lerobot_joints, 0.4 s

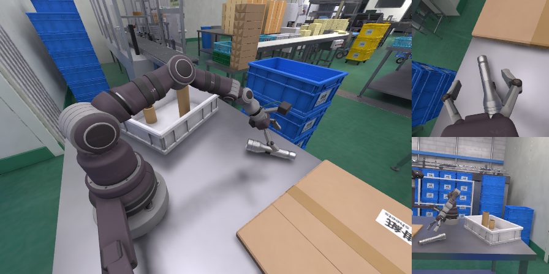R joints -18 71 -34 59 2 24 -109, 449 -77 879, 52 -45 -73, -79 -58 -21, 81. Camera 47 -268 1197, 42 65 -64, 84 -54 0
{"j1.pos": -17.7, "j2.pos": 71.2, "j3.pos": -34.3, "j4.pos": 59.4, "j5.pos": 1.8, "j6.pos": 24.3, "j7.pos": -109.2, "grip.pos": 88}

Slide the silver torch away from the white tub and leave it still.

{"j1.pos": -25.4, "j2.pos": 54.0, "j3.pos": -38.9, "j4.pos": 70.6, "j5.pos": 1.1, "j6.pos": 31.0, "j7.pos": -113.7, "grip.pos": 100}
